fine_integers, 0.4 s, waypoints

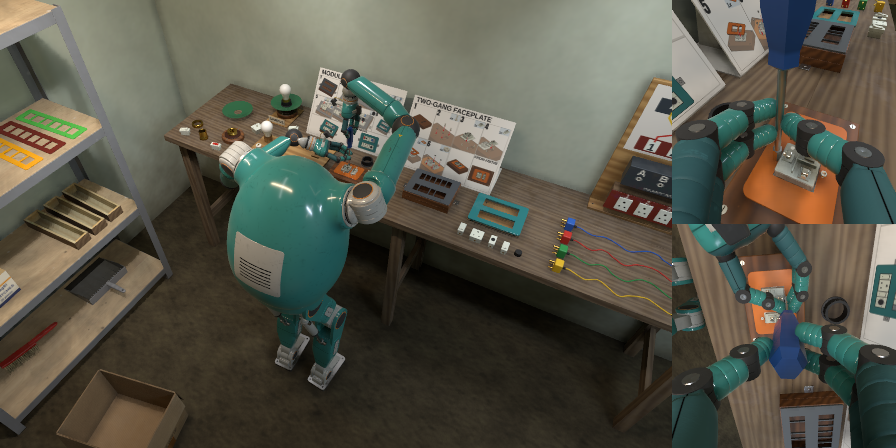R 491 62 1037, 1 0 -100, 100 1 1, 15, tips 0 -16 145, 12 17 146, -12 16 146. L 491 68 913, 37 -87 -33, -92 -39 -1, 1, tips 0 6 145, 12 -12 147, -12 -13 147. Base. Camera -874 -666 2171, 59 34 -73, 50 -87 0
49139,6160,103698,22101,22263,177,1501,0,-1587,14539,1151,1652,14594,-1152,1596,14588,49136,6824,91335,17903,-11934,12739,113,0,610,14456,1151,-1166,14657,-1152,-1259,14675,0,0,0

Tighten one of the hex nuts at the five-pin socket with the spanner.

49066,6335,103596,24983,19095,149,45,0,-378,14044,1152,584,14226,-1152,762,14310,49121,6818,91399,17895,-11928,12753,0,0,204,14288,1152,-635,14465,-1151,-680,14472,-7,-17,0
